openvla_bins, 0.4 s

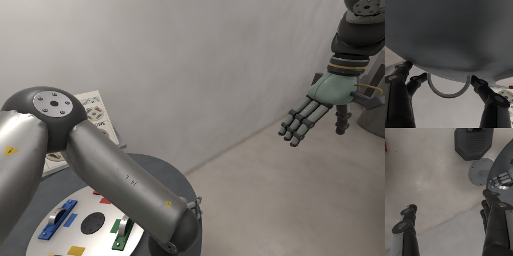R 308 10 424, 1 84 54, -98 10 -15, 126, tips 0 -75 145, 23 74 147, 0 74 147, -23 74 147. L -52 277 594, 2 15 99, -100 3 1, 80, tips 0 50 145, 23 -78 145, 0 -47 147, -23 -78 145. Base. Camera 582, 0 -84 -55

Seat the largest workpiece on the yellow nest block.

128 128 128 128 128 128 255 128 128 128 128 128 128 128 128 128 128 128 128 127 129 130 128 128 128 131 128 131 128 128 127 128 128 125 129 128 127 128 128 128 128
